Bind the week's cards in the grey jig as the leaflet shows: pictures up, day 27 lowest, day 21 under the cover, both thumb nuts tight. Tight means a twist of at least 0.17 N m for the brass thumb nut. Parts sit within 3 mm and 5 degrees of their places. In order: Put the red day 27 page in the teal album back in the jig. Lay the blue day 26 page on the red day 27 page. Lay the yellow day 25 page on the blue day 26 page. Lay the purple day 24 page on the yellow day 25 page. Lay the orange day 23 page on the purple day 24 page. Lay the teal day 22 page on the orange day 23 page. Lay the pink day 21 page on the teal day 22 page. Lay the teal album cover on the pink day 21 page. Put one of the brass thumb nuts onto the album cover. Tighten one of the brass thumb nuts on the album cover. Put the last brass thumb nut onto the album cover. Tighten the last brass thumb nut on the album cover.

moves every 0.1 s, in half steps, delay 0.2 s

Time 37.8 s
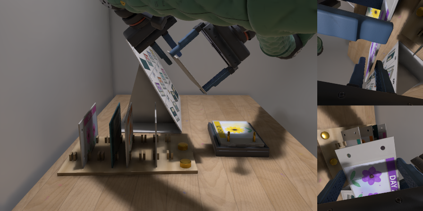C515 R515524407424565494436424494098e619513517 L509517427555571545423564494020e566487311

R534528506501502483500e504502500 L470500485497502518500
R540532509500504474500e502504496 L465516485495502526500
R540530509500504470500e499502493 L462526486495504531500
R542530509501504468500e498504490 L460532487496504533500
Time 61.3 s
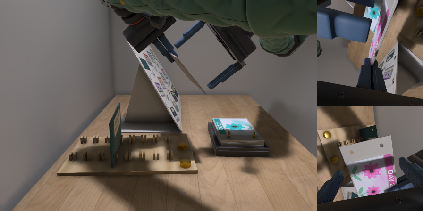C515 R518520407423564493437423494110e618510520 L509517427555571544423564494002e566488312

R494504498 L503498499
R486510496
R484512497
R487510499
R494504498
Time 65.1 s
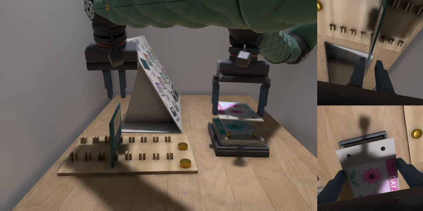C515 R547552415497600500400497506099e625517514 L473539418499594535400500498020e563482308

R503510499
R503502499
hold
hold
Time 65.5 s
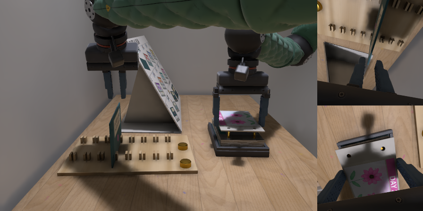C515 R548558416500600500400500507099e627519513 L474539418499594535400500498020e563482308

R504498502500498500500 L503512499
R503500503500496500500 L503528499
R504504502 L504536500
R502506501 L502534501500500500500
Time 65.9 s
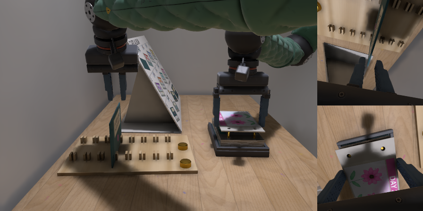C515 R549558416500600500400500505099e627519514 L474541418499594535400500498020e563482308

R503510499e491496496 L502532501
R503512499 L502526501
R502512501 L502514501
R502510501
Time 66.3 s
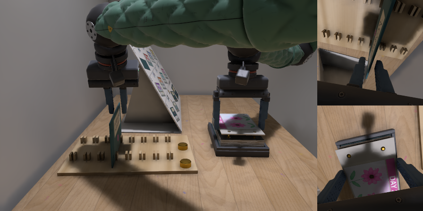C515 R549560416500600500400500505099e627518514 L474549418500594535400500498020e565485310

hold
R501500498
R501498498500500500511 L503496499500500500480
hold
hold
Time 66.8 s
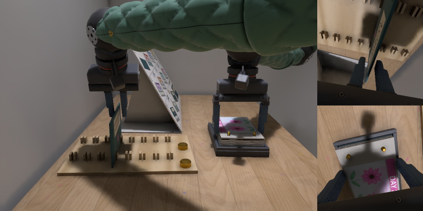C515 R549562416500600500400500505099e628518514 L474551419499594535400500498020e565486311

hold
R503496499 L503494499
R503482499 L503482499
R500464500 L503466499
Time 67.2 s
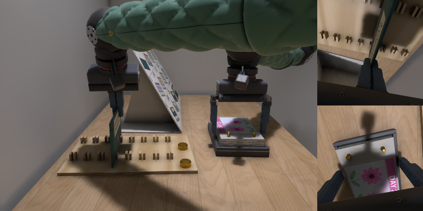C515 R548563416500600500400500505110e628519514 L474551419500594535400500498002e565486311

R494444498501500507500 L503450499
R489436495500498515500e474486504 L502438501
R478434490500496524500 L502420505
R470442489500494530500 L503406508501500498500
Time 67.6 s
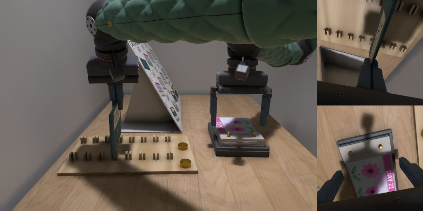C515 R548556416498600500400498505110e627518514 L474545419499594535400500498002e564484310

R468448488499494532500 L515406511501500492500e475466507
R468450488499496532500 L529412513500498485500
R468450488500496535500 L545442513500498476500
R468450488500494535500e483484508 L558472512503498468500
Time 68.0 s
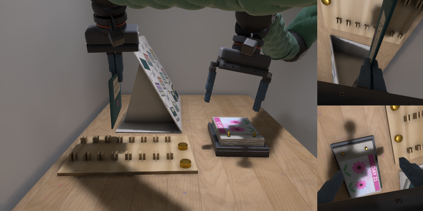C515 R542543414477597499403477501110e623515517 L475527420502593536400502498002e560478307

R468450488500494535500e483484510 L563492510502498464500
R466450488500496535500e486488507 L566494509502496464500
R469452486499496532500e489492504 L565494511502496464500
R470448489499496532500e489490506 L563494510502498466500
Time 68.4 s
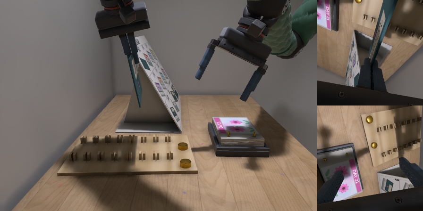C515 R534533412453588498412453498110e621512519 L486519423521591537403524496002e560478309

R472450488499496532500e489492504 L559494510503498468500
R472456488500496530500e490494502 L557494509503498468500
R472470490500496524500e489496500 L547494507501498472500
R469484491500496520500e490496498 L537494505501498478500
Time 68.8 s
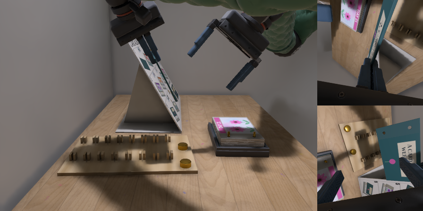C515 R527522409433575495426433496110e619511521 L499518426542582539412547494002e562482311

R470500494e490498493 L530494502500498485500
R476508496500500504500e491498492 L523494501501498487500
R488506497 L513496501
R497500497499500502500
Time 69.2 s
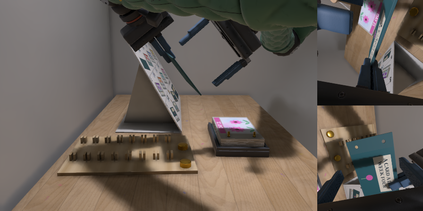C515 R520519408424565494436424494110e618510521 L508518427554574541421561493002e565486312

hold
hold
hold
R503498499
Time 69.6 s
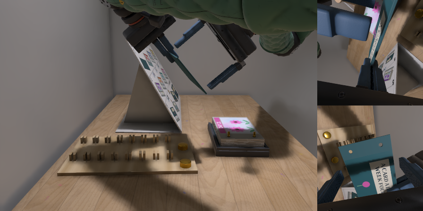C515 R518520407423564494437423494110e618510520 L509518427556572541423564493002e565487313

R499502497
R491508496502498501500
R485512494
R485512495
R491508496
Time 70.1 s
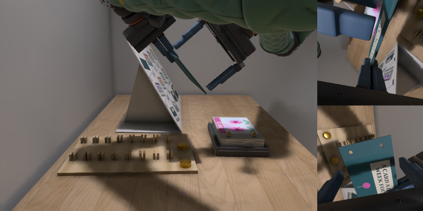C515 R517521407423564493437423494110e618510520 L509518427556572541423564493002e565487313

hold
hold
R502498501500500500475
hold
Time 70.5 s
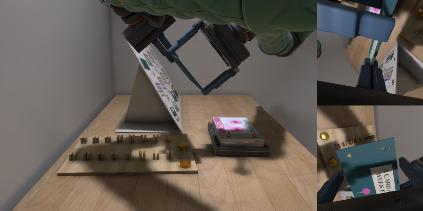C515 R515524406423564493437423493110e617511518 L509518427556572541423564493002e565487313

hold
hold
hold
R503496499
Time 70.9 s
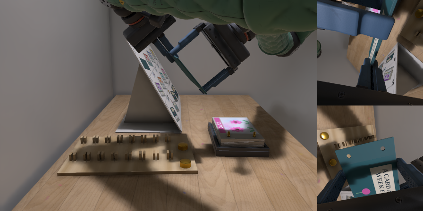C515 R515524407423564493437423493099e617511519 L509518427556572541423564493002e565487313

L503496499500500500518
hold
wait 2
R503500497 L502496496500500500513
R513510499e499500502 L493488491499500502500
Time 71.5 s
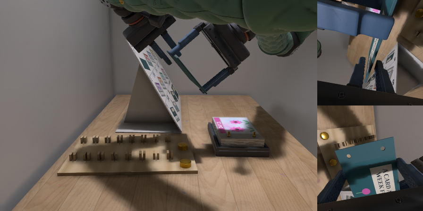C515 R515524407423564493437423493098e617510519 L509517427556572541423564493020e565487313

R523520501500500496500e505502504 L487484484497496503500
R533528505501502487500e508504501 L493498482491490507500
R536530507501504478500e505504498 L503520482484486511500
R540530509500504474500e500502496 L511534481480482515500
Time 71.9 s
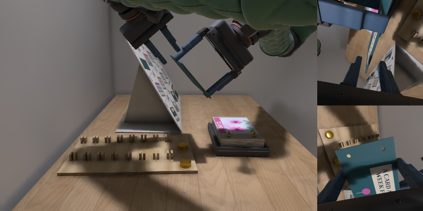C515 R518527407425566493435425494098e618511520 L507516425554574541422562490033e565486312

R542528509500504470500e496502494 L511540479478478516500
R542528509500506465500e496504489 L511544479476476516500
R541528511500506465500e495504487 L512542481476476516500
R541530511502506466500e496504489 L513544480475478518500
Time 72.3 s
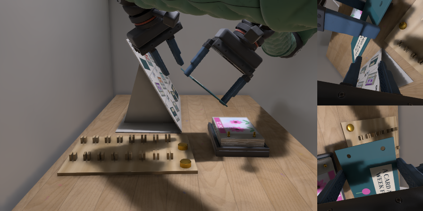C515 R526534409440580496420440496098e620512520 L508524421539585536419550469033e567486305

R541528511502506466500e497504488 L513544480477478518500
R543528512500506465500e499506487 L513544480477476518500
R543528512500506465500e501508487 L514542478476478516500
R544528510502504466500e500508485 L512542477476478516500
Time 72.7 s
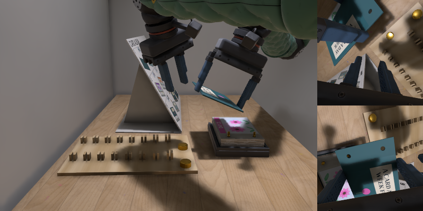C515 R535541412462593498407462500098e621513518 L511534417523594525421533448033e569487300

R542524509501504468500e500508485 L512542477478478516500
R537524510500506470500e501508487 L513540480478478516500
R534526508500504474500 L512540481478480515500
R524530506501502483500 L510550487484486511500
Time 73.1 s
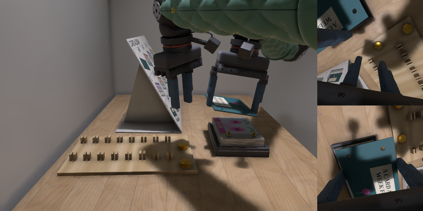C515 R544547414487599499401487503098e623515516 L513544412508599510429513430033e572489297

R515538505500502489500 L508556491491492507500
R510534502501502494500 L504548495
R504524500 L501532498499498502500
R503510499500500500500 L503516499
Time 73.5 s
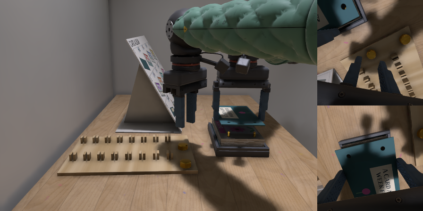C515 R548555416499600500400499505098e625517515 L515556409500600500436500423033e574492298

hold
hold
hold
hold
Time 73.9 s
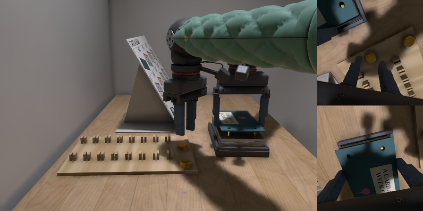C515 R548558416500600500400500506098e626518514 L515559410500600500436500423033e575493299

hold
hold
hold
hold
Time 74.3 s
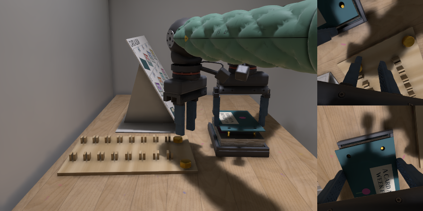C515 R548558416500600500400500506098e626518514 L515559410500600500436500423033e575493299

L502498501500508500500
L501498503500516500500
L499496506500522500500
L499496508500526500500
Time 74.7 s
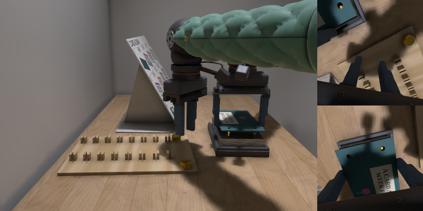C515 R548558416500600500400500506098e626518514 L515560410500600500433500426033e575493299

L499496508500530500500
L500496509500534500500
L501498507500536500500
L499496508500536500500
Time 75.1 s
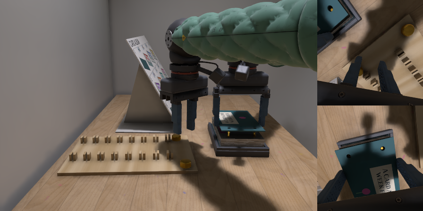C515 R548558416500600500400500506098e626518514 L514559412500600500419500441033e573491300

L499496508500536500500e479482513
L500498509500536500500e481482514
L500498509500536500500e483484514
L500496511500534500500
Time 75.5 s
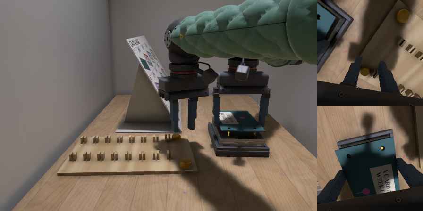C515 R548558416500600500400500506098e626518514 L514560413500600499406500466033e569488301

L500496509500534500500
L500496509500536500500
L498496510502536501500
L500496509500534500500
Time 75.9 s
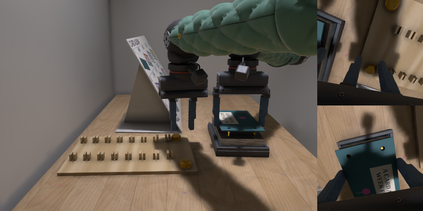C515 R548558416500600500400500506098e626518514 L513560416500600499400500492033e566484303

L501498507500534500500
L499496508500534500500
L499496508500536500500
L499498508500536500500
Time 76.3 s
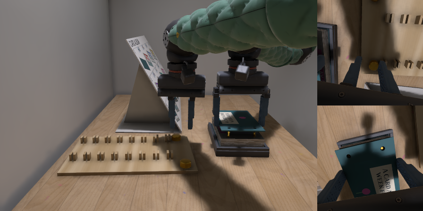C515 R548558416500600500400500506098e626518514 L513560418500600499402500519033e564482304

L499498508500536500500
L500496509500534500500
L500496509500534500500
L500496509502536501500e486484518
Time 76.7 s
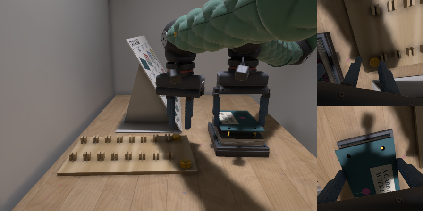C515 R548558416500600500400500506098e626518514 L512560420500600499410500544033e561479306

L500496509502534501500
L499496506500530500500
L499498506500528500500
L500498504500524500500
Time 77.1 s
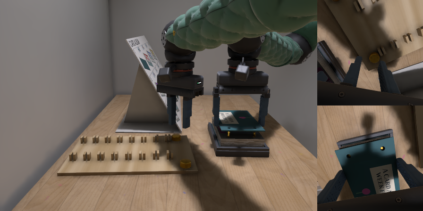C515 R548558416500600500400500506098e626517514 L512559422500600500425500566033e559476308

L501498503500518500500
L501496503500512500500
L502496501500506500500
hold
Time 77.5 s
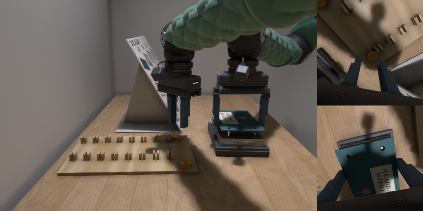C515 R548558416500600500400500506098e626518514 L511560423500600499437500577033e558474309

hold
hold
R503502499 L500502500500506500500
R502504501 L500506500500512500500
R502506501 L497510501500516500500
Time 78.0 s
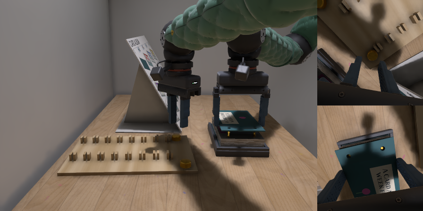C515 R548558416500600500400500506098e626518514 L511560423500600499438500579033e557474310

R503506499 L497516501500520500500
R503508499 L499524502500516500500
R503510499 L499528502502510501500
R503510499 L500526500502506501500
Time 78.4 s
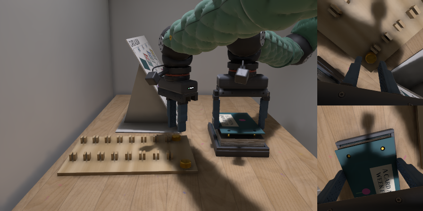C515 R548560416500600500400500506098e627518514 L510563424500600499449501586033e557474311

R501508498 L502524496500502500500
R501502498 L503512499
R501502498500500500511 L503502499500500500467
L501498498
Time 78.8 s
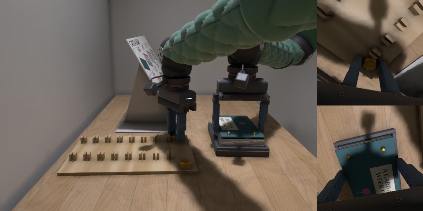C515 R549562416500600500400500505098e628518514 L510569424500600500452501588033e558476313

hold
hold
R503494499
R503478499e485494500
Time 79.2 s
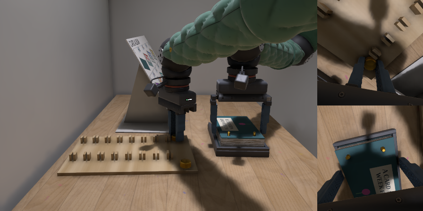C515 R548562416500600500400500505109e628518514 L510569424500600500452501588022e558477313

R502460501500502500500e481492503 L501496498
R505442509499506502500e486492507 L501480498
R509434519498512504500e499492513 L503462499500498500500
R515446535498522506500e520496524 L505440498500492500500
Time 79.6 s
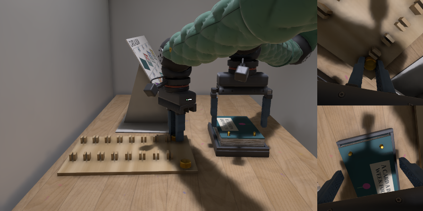C515 R549557417500600499400500507109e626518515 L510569424500600499452501588022e558477313

R522466549497530507500e542500534 L511430496500480500500
R526482557496534509500e553500538 L523446492500456500500
R525482559495536511500e556498537 L532470488500432500500
R523482558496534509500e554498536 L535486485500422500500
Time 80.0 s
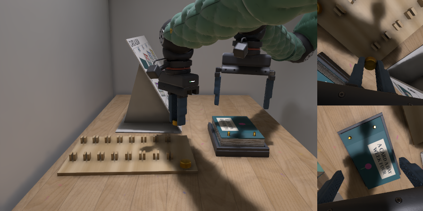C515 R552547425495600497403495525109e632517521 L511557424500600500442500581022e557473310

R521482557496534509500e557500529 L535492485500420500500
R522484555496534509500e574518506 L534494486500422500500
R523484558496536509500e594536480 L537494485500420500500
R524482556498534510500e599544458 L535492485500420500500
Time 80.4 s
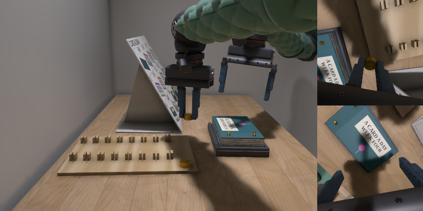C515 R556544439487599496414490550109e646516530 L519554421500600500406500535022e561478304

R525482559497534512500e602544446 L535492485500418500500
R523482558497536512500e598542435 L537492485500420500500
R522484560498536510500e590542423 L534494486500420500500
R522484560496534509500e585540410 L532494486500420500500
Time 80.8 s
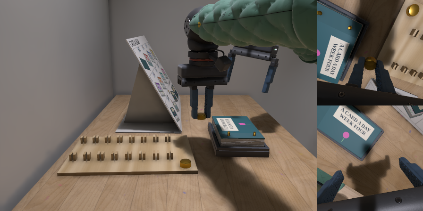C515 R561540452478598497430487571109e669524523 L526553418500600500403500476022e568486300

R522484555496534509500e575536402 L534494486498422499500
R523484553498534510500e564530403 L535492485498420499500
R520484550499530508500e549524412 L536492487500420500500
R516488539499524506500e531520418 L534492486499420502500
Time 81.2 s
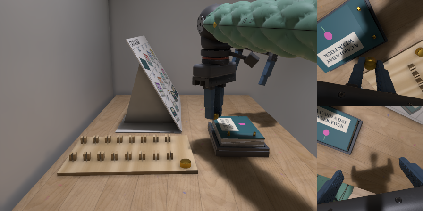C515 R566537465471596500452486587109e690532506 L533552415500600500434500425022e577495298

R512490532499520506500e521516417 L534492486499420502500
R510492522500514504500e510514432 L536494487500420500500
R507494514501510503500e502510451 L536494487500420500500
R504496506e494506473 L534492486500420500500
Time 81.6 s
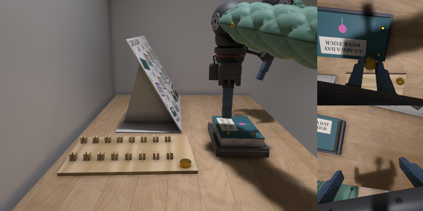C515 R569534474467594503469486594109e700536488 L540550413500600500489500401022e587504297

R502496501 L534492486500420500500
L536492487499420502500e558542512
L534492486499422502500e557538514
L532494488500426500500e557538518
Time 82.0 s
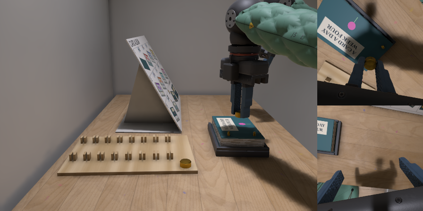C515 R570534475466594505472485595109e702538481 L548549410500600500548500412022e601515298

L529496489500432500500e556536522
L522500490497440501500
L514504493497452501500
L510506498500462500500
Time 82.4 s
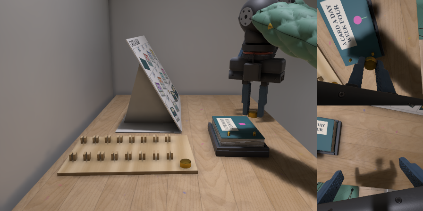C515 R570534475466594505472485595109e701538481 L554549407500600500587500450022e614523301

L505506498500474500500
L501502498499486502500
hold
hold
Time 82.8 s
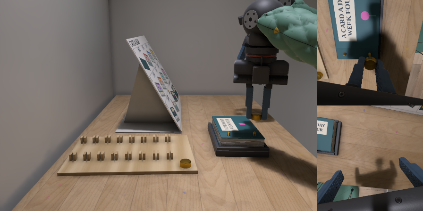C515 R570534475466594505472485595109e701538481 L555550407500600499596500474022e622528305

L501506498
L501514498
L501520498
L503520499e499498497
